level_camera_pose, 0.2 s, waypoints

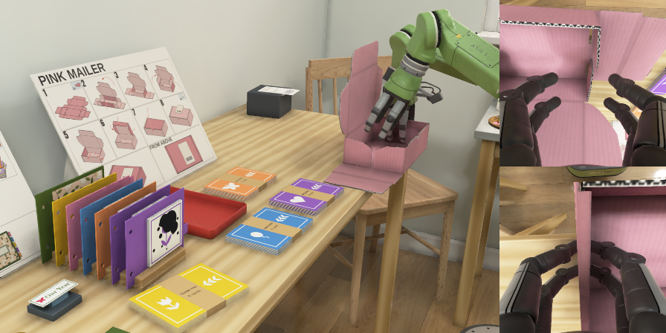R 413 476 1574, 1 100 -1, -47 0 -88, 3, tips 19 -9 144, 18 10 144, -18 10 144, -18 -9 144. L 318 392 1384, -34 92 19, -46 1 -89, 63, tips 19 40 146, 18 -39 146, -18 -39 147, -18 39 147. Base. Camera 1278, 1 34 94, 100 -2 0
R603619644501600499453500412003t500500500i500500500m500500500r500500500 L580598596466592519454501411063t500500500i500500500m500500500r500500500 B500500500

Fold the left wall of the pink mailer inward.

R603619643501600499453500412000t500502499i500496499m500496499r500504499 L579598596467593518454501411115t500527500i500471500m500470500r500530500
